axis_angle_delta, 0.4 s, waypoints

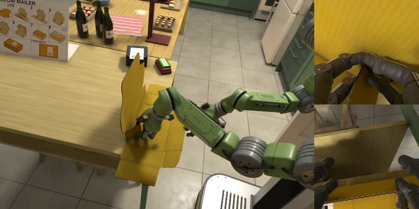R 420 -63 785, 67 14 -73, -7 99 13, 89, tips 18 -53 147, 18 52 147, -18 51 147, -18 -53 147. L 591 78 799, 37 -2 -93, -57 78 -25, 0, tips 18 1 142, 18 -8 144, -18 -8 146, -18 8 147. Base. Camera 401 626 1538, 18 -69 -70, -94 -33 9

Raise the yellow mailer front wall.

right position: 4.0 0.6 3.8; rotation: -0.10 0.99 -0.03 14.4; gripper: 8.9; thumb: 0.0 0.0 0.0; index: 0.0 0.0 0.0; middle: 0.0 0.4 -0.1; ring: 0.0 0.0 0.1
left position: -0.1 0.0 -2.4; rotation: 0.95 0.15 -0.26 1.3; thumb: 0.0 -1.2 -0.6; index: 0.0 2.7 -1.4; middle: 0.0 2.6 -1.6; ring: 0.0 -3.0 -1.8
base: 0.0 0.0 -0.1
